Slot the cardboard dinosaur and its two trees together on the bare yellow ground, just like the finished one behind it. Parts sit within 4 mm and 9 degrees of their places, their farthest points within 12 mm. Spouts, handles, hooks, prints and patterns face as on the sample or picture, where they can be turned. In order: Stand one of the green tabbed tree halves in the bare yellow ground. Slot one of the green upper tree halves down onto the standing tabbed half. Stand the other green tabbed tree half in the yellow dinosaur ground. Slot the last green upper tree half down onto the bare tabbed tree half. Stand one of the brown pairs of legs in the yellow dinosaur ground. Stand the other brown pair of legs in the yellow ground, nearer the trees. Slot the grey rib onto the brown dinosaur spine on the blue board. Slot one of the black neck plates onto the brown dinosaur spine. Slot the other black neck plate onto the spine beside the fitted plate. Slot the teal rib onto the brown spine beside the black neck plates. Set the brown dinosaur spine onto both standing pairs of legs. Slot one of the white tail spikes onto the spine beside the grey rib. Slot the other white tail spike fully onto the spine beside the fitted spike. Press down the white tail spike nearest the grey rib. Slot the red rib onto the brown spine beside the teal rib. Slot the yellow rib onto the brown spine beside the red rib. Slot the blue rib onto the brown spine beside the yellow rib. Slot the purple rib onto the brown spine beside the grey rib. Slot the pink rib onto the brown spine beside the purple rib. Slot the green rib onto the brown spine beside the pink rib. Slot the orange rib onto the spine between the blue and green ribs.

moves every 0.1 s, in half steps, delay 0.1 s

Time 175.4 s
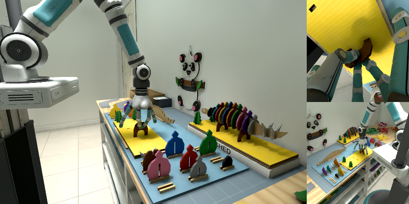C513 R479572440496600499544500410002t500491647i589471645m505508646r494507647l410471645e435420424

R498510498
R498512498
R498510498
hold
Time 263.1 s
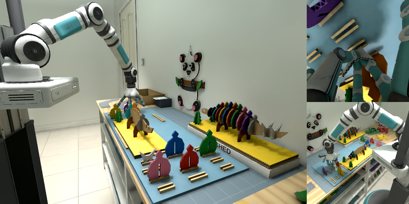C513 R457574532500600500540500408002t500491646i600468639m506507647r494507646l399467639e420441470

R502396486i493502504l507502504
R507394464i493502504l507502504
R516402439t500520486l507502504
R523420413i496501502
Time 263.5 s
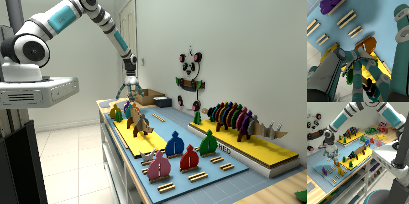C513 R459553527501600500540500408002t500491646i592470643m506507647r494507646l407470643e416428460

R527440397
R528460385
R528474381
R530484379498500500500
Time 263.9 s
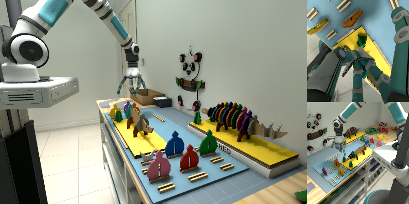C513 R465541504500600501540500408002t500491646i590471645m506507647r494507646l411471645e413416444

R532492377
R532496377
R530498379
R530498377496500500500m486482484
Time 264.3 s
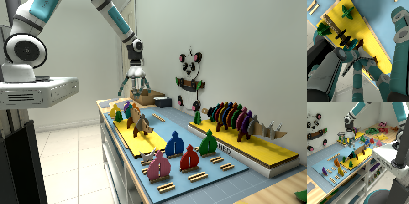C513 R472540477500600500540500408002t500491646i590471645m506507647r494507646l411471645e412409431

R530498377
R530500377498500498500
R532500377
R532502377
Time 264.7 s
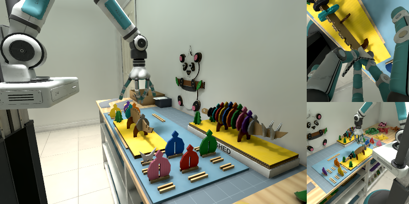C513 R479540450500600499540499408002t500491646i590471645m505507647r494507646l411471645e412407421

R530508381
R527522393
R523534409
R516546439
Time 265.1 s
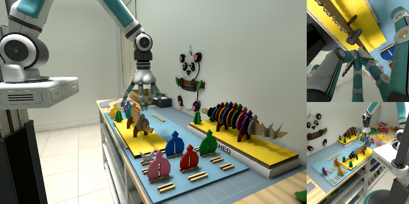C513 R485544426500600499540499408002t500491646i590471645m505507647r494507646l411471645e415407413

R507552468
R502544488
R500528496
hold
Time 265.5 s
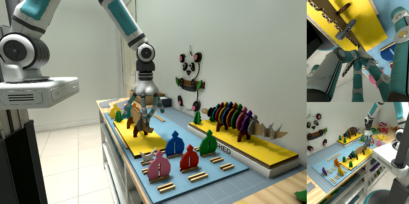C513 R487554420500600499540499408002t500491646i590471645m505507647r494507646l411471645e424411411

hold
R498498500
hold
hold
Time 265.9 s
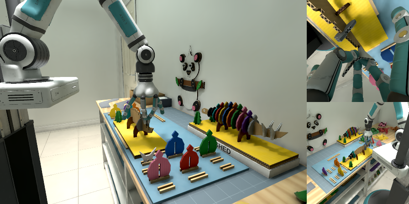C513 R487554420501600499540499408002t500491646i590471645m505507647r494507646l411471645e425411411

Rt500519487m485481483
R500500496498500502500
R500500496498500504500
R500502498498500504500
R500504498
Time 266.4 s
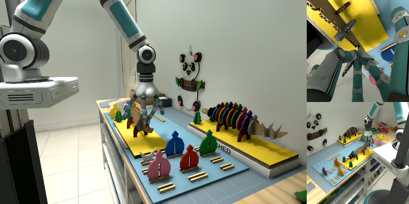C513 R487555420499600498540498409002t500491646i590471645m505507647r494507646l411471645e426412412

hold
R498500498
R498502498
R498506498
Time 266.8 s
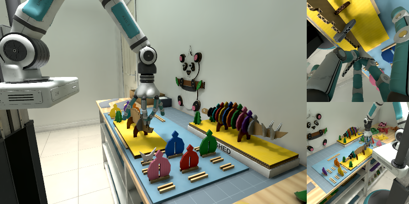C513 R488555420498600497540498409002t500491646i590471645m505507647r494507646l411471645e427412412

R498506498
R500506496
R500508496
R498510496
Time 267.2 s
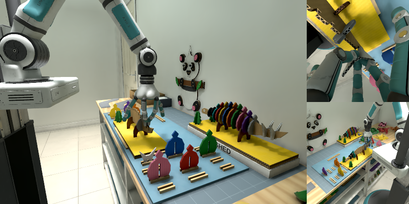C513 R488557419498600497540498409002t500491646i590471645m505507647r494507646l411471645e428413412

R498508498
hold
hold
hold
